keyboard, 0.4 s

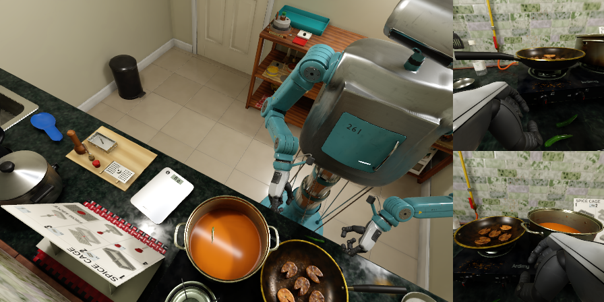R 274 799 362, 42 79 -45, -73 0 -68, 11, tips 17 29 106, 18 65 108, 6 43 75. L 494 890 283, -60 79 15, 25 0 97, 11, tips 18 -28 106, 18 -65 107, 6 -43 74. Base. Camera 1841, 7 80 60, 100 -9 0

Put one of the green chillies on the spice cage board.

L> d1 f22 w10 e1
